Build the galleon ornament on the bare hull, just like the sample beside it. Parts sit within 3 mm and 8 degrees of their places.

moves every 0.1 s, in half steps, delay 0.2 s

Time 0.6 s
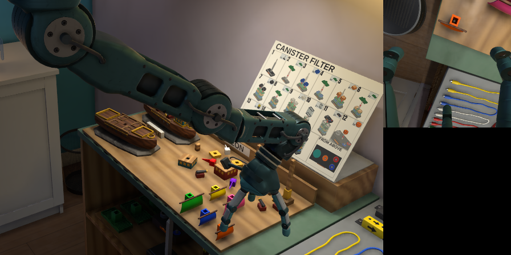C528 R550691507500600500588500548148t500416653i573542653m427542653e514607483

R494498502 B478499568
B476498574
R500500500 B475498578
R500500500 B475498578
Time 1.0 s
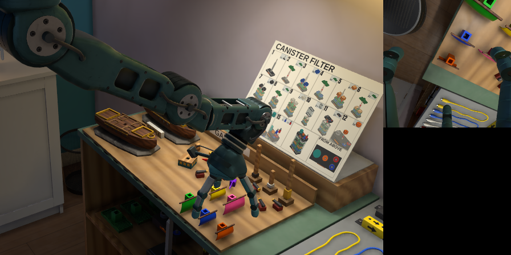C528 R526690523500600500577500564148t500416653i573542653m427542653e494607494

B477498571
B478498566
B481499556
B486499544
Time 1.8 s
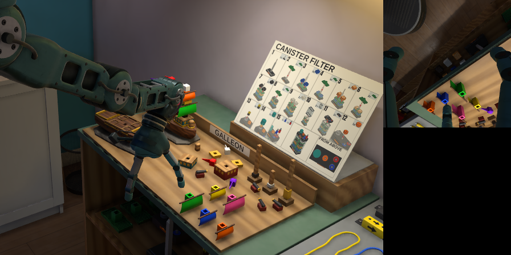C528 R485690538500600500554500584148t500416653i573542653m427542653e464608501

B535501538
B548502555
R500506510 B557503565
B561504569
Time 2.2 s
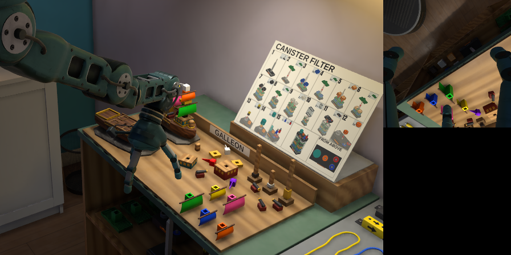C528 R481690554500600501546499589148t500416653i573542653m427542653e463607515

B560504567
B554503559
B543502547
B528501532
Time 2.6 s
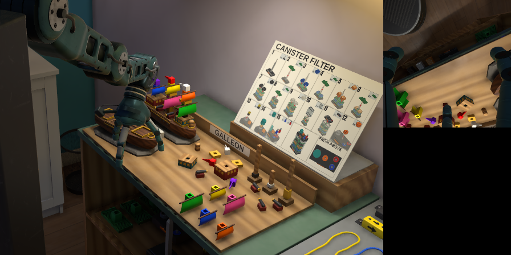C528 R467691586500600500529500596148t500416653i573542653m427542653e456607543

R501496494 B513501514
R502496492 B511501495
B523500480
B540499468
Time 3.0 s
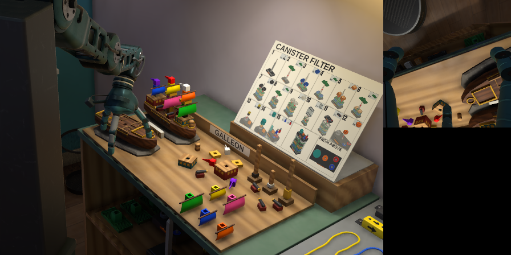C528 R461691596500600500523500597148t500416653i573542653m427542653e453607552

R508508511 B552499460
B557498458
B554498459
B545499466
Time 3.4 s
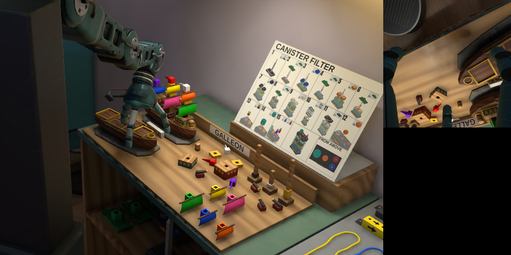C528 R480691610500600500533500594148t500416653i573542653m427542653e468607568

B529500479
R494490487 B512500491
R492492493
R492496497
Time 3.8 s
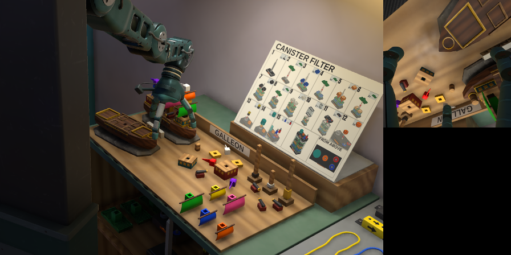C528 R495691620500600500540500592148t500416653i573542653m427542653e478607578

hold
hold
hold
hold
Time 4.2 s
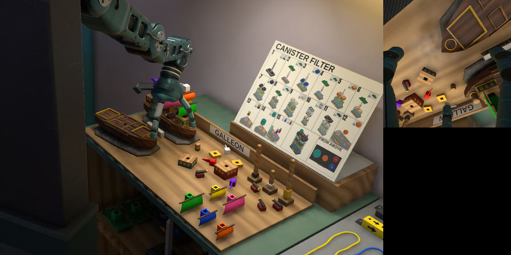C528 R493690619500600500540500592148t500416653i573542653m427542653e478607578

hold
Rt500501500i499499500m501499500
Rt500504500i494496501m506496501
Rt500523506i480488506m520488506
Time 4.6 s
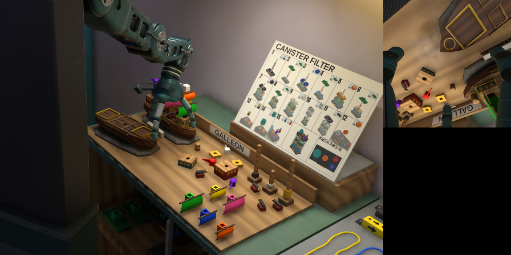C528 R494690619500600500539500592148t500416653i573542653m427542653e478607578

Rt500530507i480488505m520488505
Rt500530505i480488503m520488503
Rt500534500i486492501m514492501
Rt500536494i489494499m511494499
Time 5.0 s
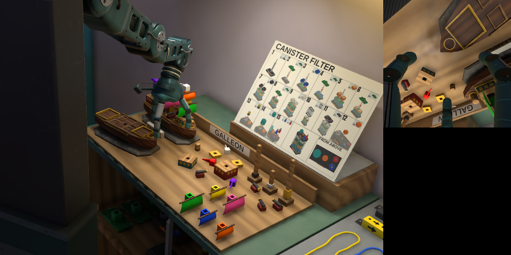C528 R494690619500600500539500592108t500440659i555532657m445532657e478607578

Rt500536489i490495498m510495498
Rt500534485i492496498m508496498
Rt500531480i493496497m507496497
Rt500528477i493496497m507496497
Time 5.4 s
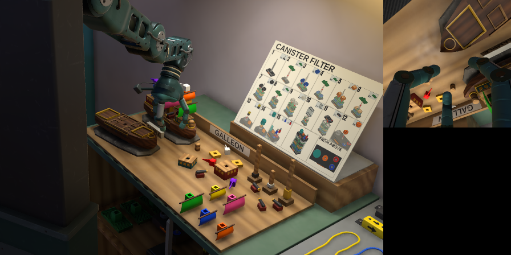C528 R493690619500600500539500592058t500483652i541524656m459524656e478607578

Rt500523479i494496497m506496497
Rt500518482
R501500503t500515484
R507496515510500497500t500510484
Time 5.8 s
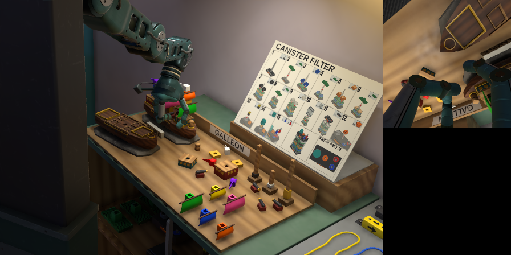C528 R494690619500600500539500592046t500517626i533519653m467519653e478607578

R517494529517502493500
R531498515515504493500t500501494
R544500496508508496500t500499496
R548508477501510498500t500499496
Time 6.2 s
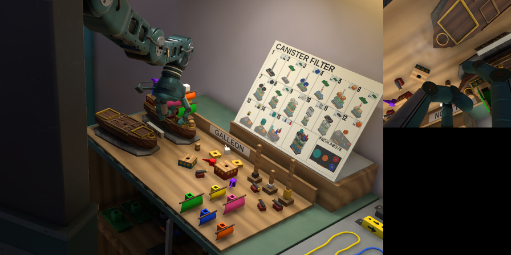C528 R497690623504600508540491591053t500530608i532519652m468519652e478610576

R548510470498510499500t500500496
R544512465496510501500t500500497
R540512463496510501500
R538510463496508501500
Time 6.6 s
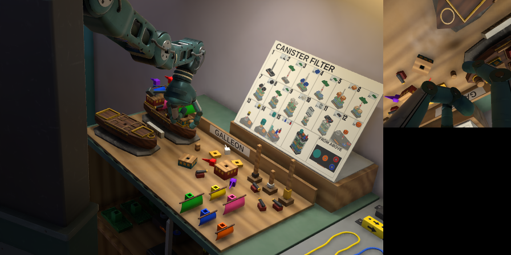C528 R505691618505600508546491588052t500529604i532519652m468519652e482611574

R537510460495508502500t500500501
R536510457495510502500
R536510457495510502500
R537510456493508502500t500500502
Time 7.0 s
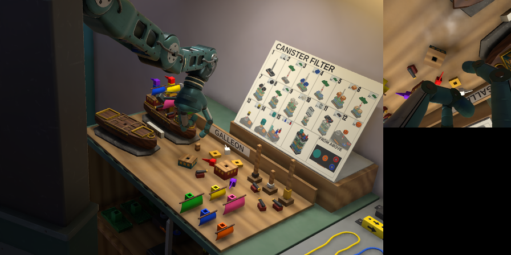C528 R513693610503600504551495586052t500529603i532519652m468519652e487611571

R535510455495508502500t500501502
R532508456495508502500t500501502
R532508456497508503500
R538502458499508504500
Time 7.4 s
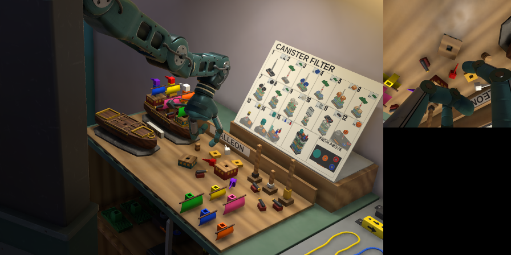C528 R520696601502600500557499582052t500529606i532519652m468519652e493611568

R542500459501508504500
R543500462502508501500
R542502464503510499500
R539506461503512499500
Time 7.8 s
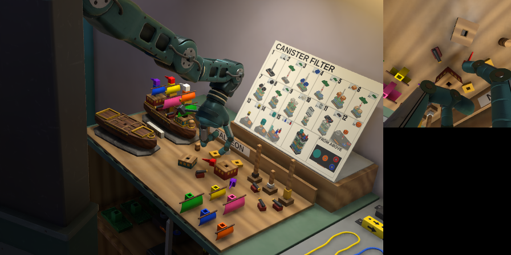C528 R530696592499600500562500579053t500530606i532519652m468519652e500611562

R541506461505512498500
R541508461506512496500
R541508461506512496500
R542506464506510494500
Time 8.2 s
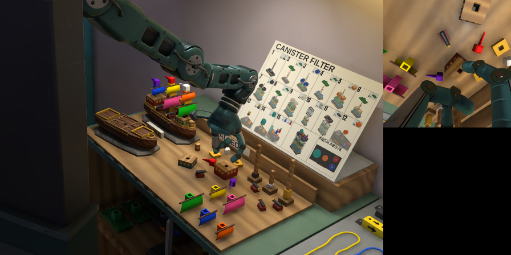C528 R537697585501600503567498574053t500530606i532519652m468519652e503612557

R542506464506510494500
R542506464507510492500
R543502462510510491500
R541502461510510491500
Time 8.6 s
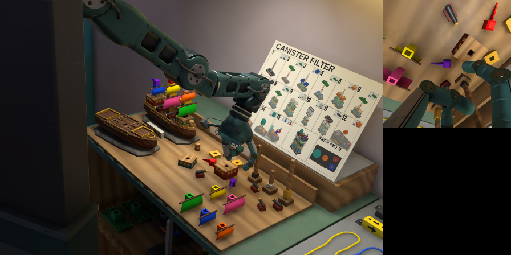C528 R547699576506600508573491567053t500530606i532519652m468519652e506615549

R541502461510510491500
R541502461508508488500
R541500461508508488500
R539496461509508486500
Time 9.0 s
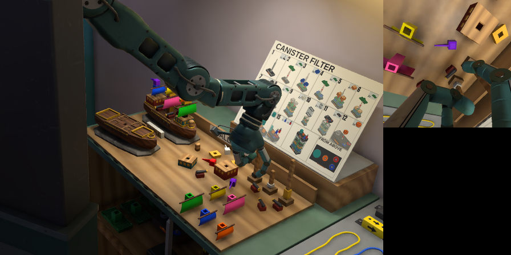C528 R555699569513598514577481562053t500530606i532519652m468519652e506620541

R539496461509508486500
R536496457509508486500
R536494457507508486500
R534494457507506486500
